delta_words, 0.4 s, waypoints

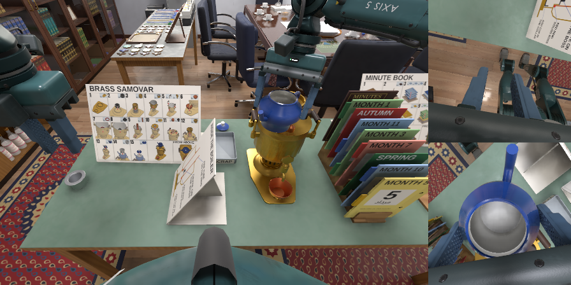R 154 262 382, -11 97 -22, -90 -1 44, 98. L -257 234 231, 0 100 1, 100 0 0, 32. Base. Head 0 45. Camera 610, 0 70 71, 100 0 0

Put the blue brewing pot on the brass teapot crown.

R right 28 up 23 away 42 cw 17 close 10 L right 0 tipaway 0 B500500500 E501500
